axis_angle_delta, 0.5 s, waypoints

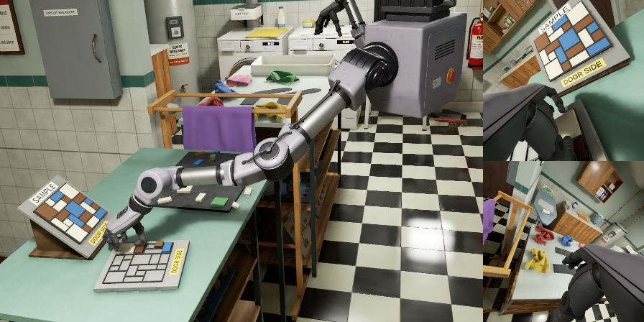R 611 -426 402, 0 0 -100, 100 0 0, 96, tips 15 -12 123, 26 105 124, 5 106 125, -16 106 122, -40 102 103. L 424 804 23, 0 1 -100, -64 -76 -1, 28, tips 15 -16 109, 23 -72 110, 5 -45 64, -12 -43 57, -28 -40 51. Base. Camera -705 1423 783, 66 -64 -39, -72 -70 -7

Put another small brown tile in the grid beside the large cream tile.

right position: 0.0 0.0 0.0
left position: 2.7 -5.6 2.7; rotation: -0.01 -0.03 -1.00 8.6; gripper: 3.1; thumb: 0.0 0.1 -0.1; index: 0.0 -0.5 0.0; middle: 0.0 0.1 0.9; ring: 0.0 0.2 0.8; little: 0.0 0.3 0.8
base: 0.0 0.0 0.0
